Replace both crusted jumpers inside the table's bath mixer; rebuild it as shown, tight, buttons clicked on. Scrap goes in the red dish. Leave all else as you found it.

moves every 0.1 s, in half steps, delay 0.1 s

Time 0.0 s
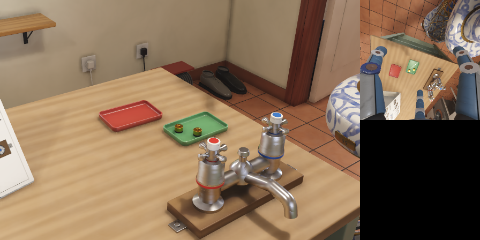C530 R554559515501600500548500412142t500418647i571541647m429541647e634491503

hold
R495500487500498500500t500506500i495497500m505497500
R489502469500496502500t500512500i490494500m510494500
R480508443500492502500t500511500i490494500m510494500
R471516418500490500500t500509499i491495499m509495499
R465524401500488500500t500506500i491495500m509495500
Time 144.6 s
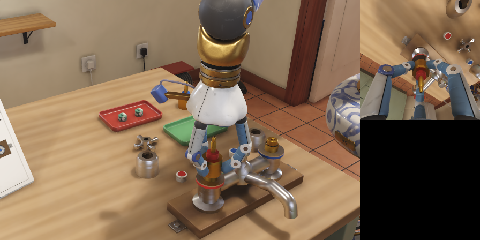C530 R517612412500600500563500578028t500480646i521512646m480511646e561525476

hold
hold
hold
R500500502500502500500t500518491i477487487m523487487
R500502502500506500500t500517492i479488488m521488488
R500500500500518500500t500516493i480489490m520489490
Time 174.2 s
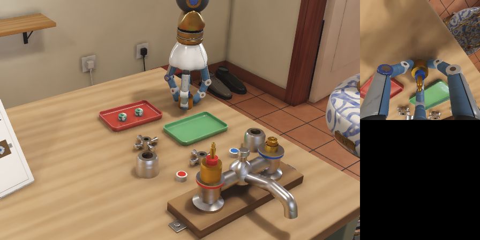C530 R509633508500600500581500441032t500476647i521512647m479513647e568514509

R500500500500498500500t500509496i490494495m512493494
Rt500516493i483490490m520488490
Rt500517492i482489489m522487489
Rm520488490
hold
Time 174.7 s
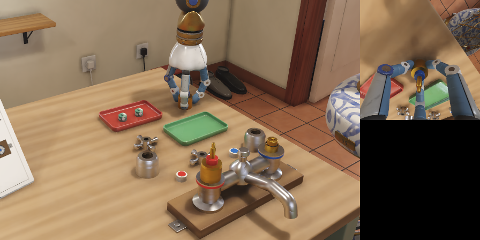C530 R509633508500600500581500442029t500477646i519511646m480512646e568515509

Rt500516493
R502496500
R502482500
R505468493500498500500
R516458470500488500500
R531456443500474500500t500517492i481489489m521487489
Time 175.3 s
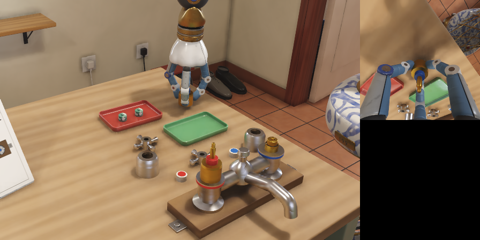C530 R509629507500600500582500443029t500477646i519511646m480512646e571511508

R541454424500460500500t500519491i478488487m523485487
R544456414500452500500t500521490i476486485m525484485
R546458413500448500500t500522489i475486484m526483484
R546460413500446498500
R546462413500446498500
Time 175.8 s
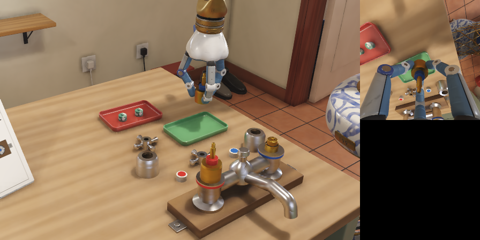C530 R520618487499600501598501479028t500478646i518511646m480511646e583502501

R546464413498446498500
R548466411498444498500
R546468411500446498500
R546468411500446500500
R549470409500446500500
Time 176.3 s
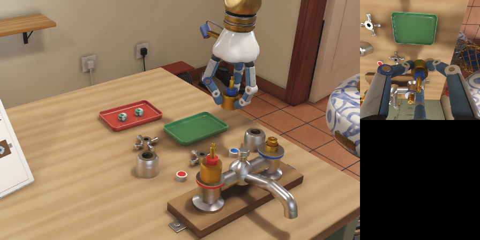C530 R532609464499600501596500528028t500478646i518511646m480511646e591498496

R549474409498446498500
R547480409498448498500
R542488416498448498500e485508494
R538498428500454500500e467514506
R523512454500468500500e460518512
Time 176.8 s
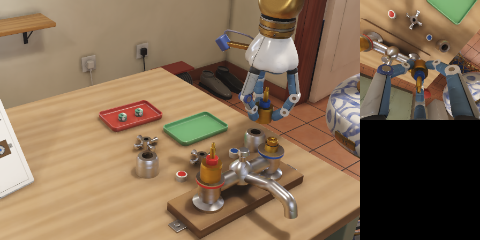C530 R544604441499600500572500569028t500478646i518511646m480511646e589498493

R513520475498484500500e465518510
R505516491498494498500e477514509
Re487508509
hold
Re491504509
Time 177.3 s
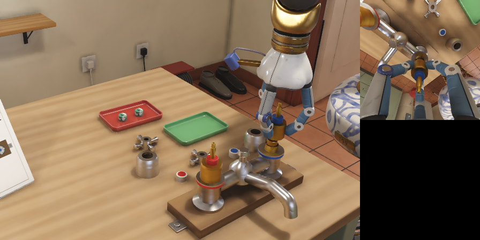C530 R547607436500600500564500577028t500478646i518511646m480511646e584501495

Ri476485485m527485484
hold
hold
R500500500
hold
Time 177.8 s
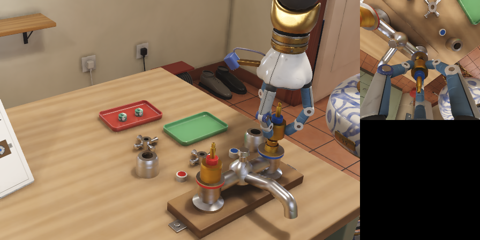C530 R547607436500600500564500577028t500478646i519511646m480512646e583502496

R500502500e491504507
R500506500e487508511
R500508502e487508509
R500510500e490506503
R500510500e492504501
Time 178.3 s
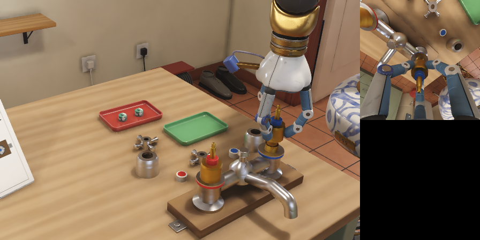C530 R547609436500600500564500577028t500478646i519511646m480512646e580503497

R500510500m526483485
R500510500
R500510500
R500510500
R500510502
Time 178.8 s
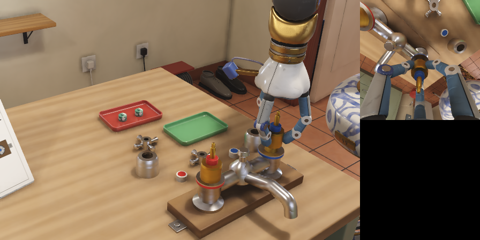C530 R547612436500600500564500577028t500478646i518511646m480511647e578505496

R500508502
R500504500
hold
hold
R500502500t499521490i478486487m524485486
R500502500500504502500t499519491i480487488m522486487
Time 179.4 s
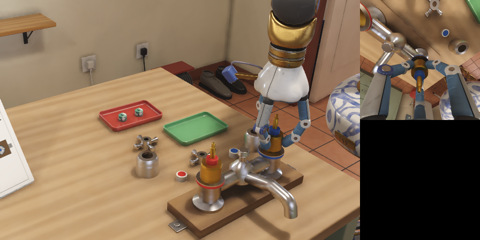C530 R547613436500600500564500577028t500477646i519511646m480511647e578505496

R500502500500518502500t499518492i481488489m521487489
R500502500500534500500i482489490m520487490
R500502500500556500500t499517493m519487490
R500502502500576500500t499516493i482490490m518487490
R500502502500596500500t499516493i482490491
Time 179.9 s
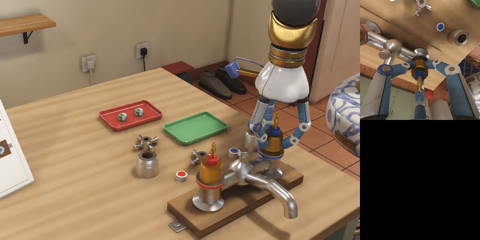C530 R547613436500600500588501547029t500477646i519510646m481512647e581503494

R500502500500608500500t499516493i483490491m517487491
R500502500500612500500t499516493
R500502500500614500500t499516493m517488491
R498502502500616498500t499516493i483491491
R498502502500616498500t499516493
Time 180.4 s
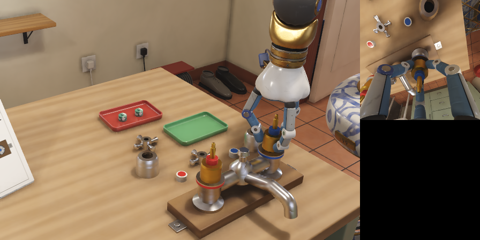C530 R547613436500600500588500452029t500477646i519511646m480512647e586501487

R500502502500614500500
R500502500500614500500
R500502500500614500500
R498502502498614498500
R500502502498614500500
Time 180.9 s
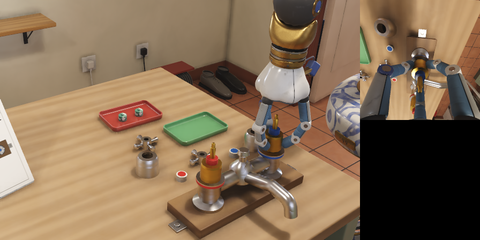C530 R547613436500600500505500400029t500478646i519511646m481512647e590499482

R500502502500616500500
R500502500500614498500
R498502500498614498500t499515494m516486491
R498502502498616500500
R500502502498614500500
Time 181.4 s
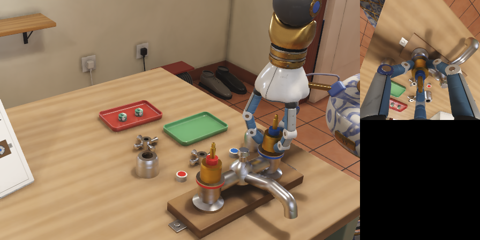C530 R547613436499600500417500444029t500478646i520511646m481512646e594499478

R500502502498614500500
R500502502500616498500
R500502502500614498500
R500502502498614500500
R500502502498614500500
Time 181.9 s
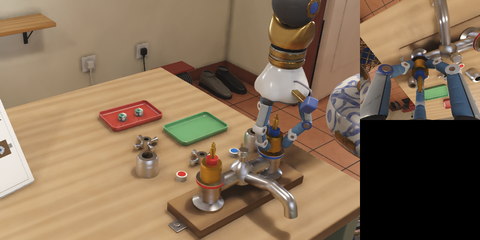C530 R547614436500600500409500540029t500477646i520510646m481512646e597499474

R500502502500616500500
R500502502500616500500t499515493i482492491m515486491
R500502500500616500500
R500502500498614500500
R500502500498614500500
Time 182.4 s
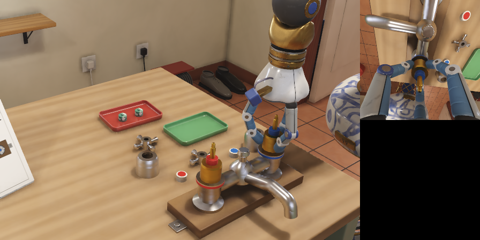C530 R547614436500600500488500599029t500477646i519511646m480511646e599499470

R500502502500614500500
R500502500500614500500
R500502500500606500500
R500502500500594500500
R500502500500574500500
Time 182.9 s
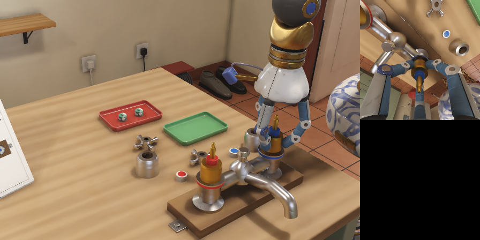C530 R547614436500600500574500567029t500477646i519511646m480511646e603499466

R500502500500552500500e520508470
R500502500500528500500
hold
hold
R500498500500500500500
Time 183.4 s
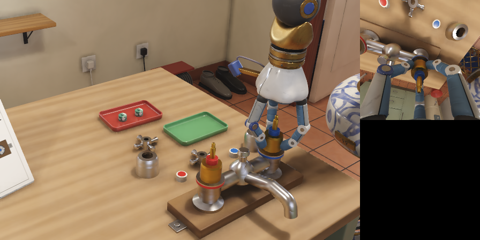C530 R547614436500600500588500548029t500477646i519511646m480511646e605500462

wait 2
R500500500t499516493i484491492m517488491
Rt499513494i487492493m515490493
Rt500506498i494497498m506495498
R500502500502498500500t500499500i500501500m499500500
R500502500502490500500t500499500i501501500e503504490
R500502498500478500500t500498500i501501500m499501500
R500502500500454500500t500498500i502501500m499501500e500500498
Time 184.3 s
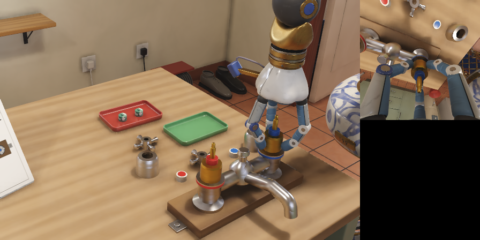C530 R547614436500600500584500554033t500475647i520513646m478512647e605501462

R500500500500430500500t500496500i504501500m496503500
R500500500500408502500t500495500i505502500
R498498502500394502500
R500498502502388500500
R500500500502386500500m499501500
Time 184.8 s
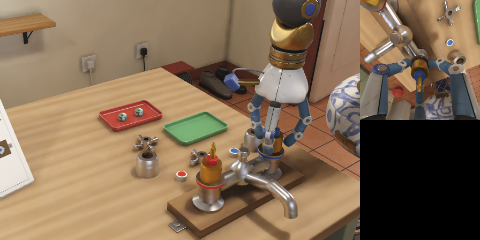C530 R547614436500600500517500599044t500469647i525515646m474514647e603500465

R500500500500386500500i501500500
R500500500500386500500
R500498500500386500500
R500498500500388500500
R500500500500388500500
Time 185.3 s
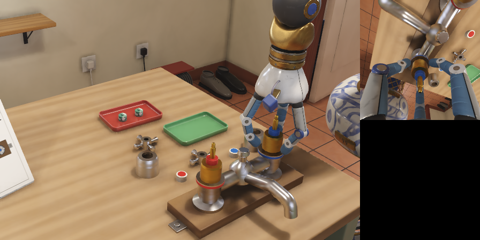C530 R547614436500600500424500565045t500469647i526515646m473515647e600499470

R500500500500388502500
R500500500500386502500
R500498502502386500500
R500500500502388500500
R500500500502386500500
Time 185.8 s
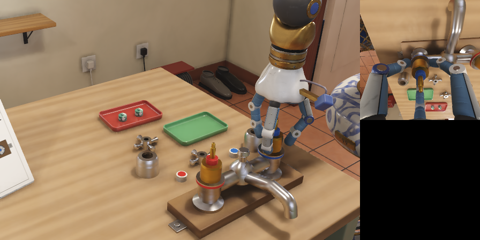C530 R547614436499600500405499470045t500469647i526515646m473515647e597499474

R500500500500386500500
R498498500500388500500
R500498500502388500500
R500500500502386500500
R500500500500386500500
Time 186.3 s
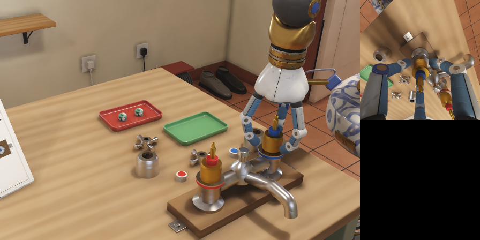C530 R547614436500600500477500403045t500469647i526515646m473515647e594499477

R500500500500386500500
R500500500502386500500
R500500500502388502500
R500500500500388500500
R500498502500388500500
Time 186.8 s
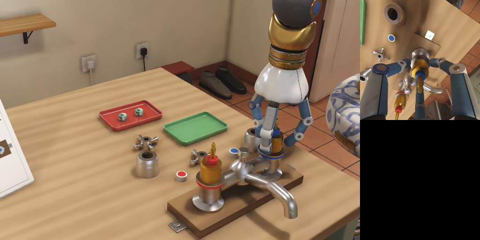C530 R547614436500600500571500430045t500469647i526515646m473515647e591499481

R500498500500386500500
R500500500500386502500
R500500500502388502500
R500500502502388500500
R500500500502394500500
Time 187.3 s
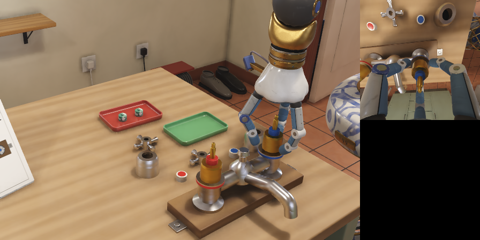C530 R547614436500600500597500525045t500469647i526515646m473515647e587500486

R500500500500404500500
R500500500500422500500e481508524
R500500502500444500500e479510528
R500500500500470500500
R500500500500488500500
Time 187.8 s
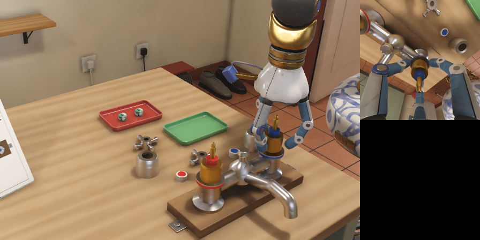C530 R547614436500600500564500577045t500469647i526515646m473515647e582503491

hold
hold
R500500500500502500500t500502500i499500500m502499500e495502507
Rt500505500i496498500m505497500e493504509
R500500502500502500500t500505500
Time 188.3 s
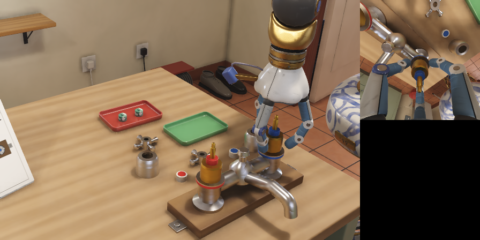C530 R547614436499600500564500577042t500471647i525515646m475514647e581503492

Rt500505500i496498500m505497500
R500498500500502500500t500505500i496498500m505497500
R500500500500504500500t500503500i496498500m501500500
R500500500500516500500t500500499i496498500
R500500500500534500500t500502499i500499500m503498499
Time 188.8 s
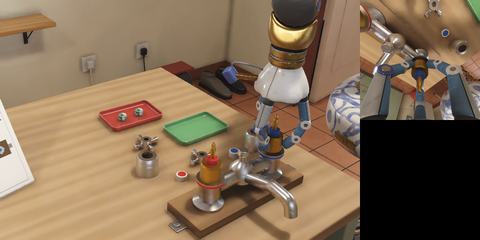C530 R547614436499600500568500574033t500475647i520512647m478513647e581503492

R500500500498556500500t500508497i494497497m510494496
R500500500498576500500t500512496i488495494m515490493
R500500500500594500500t500513495i486494493m515489492
R500498500500606498500t500513495i485493493m516487491
R500498500500612500500t500514494i483493492m518486490
